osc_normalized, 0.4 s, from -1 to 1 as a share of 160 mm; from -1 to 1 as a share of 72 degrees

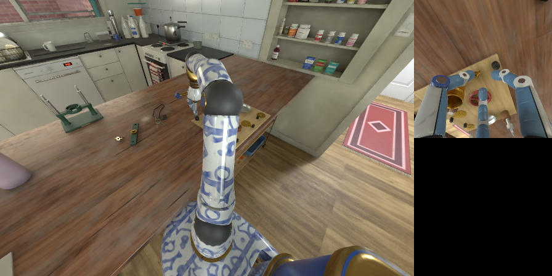R 473 -329 120, 11 -8 -99, 59 -80 13, 36, tips 0 -26 146, 22 13 147, -22 13 147. Base. Head -46 46. Camera -4 92 556, 48 -50 -72, -72 -69 0

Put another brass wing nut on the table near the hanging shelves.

[-0.142, -0.189, -0.242, 0.037, 0.018, -0.191, 0.50, 0.000, 0.000, 0.000, 0.000, 0.000, 0.000, 0.000, 0.000, 0.000, 0.000, 0.000, 0.000, 0.000, 0.000]
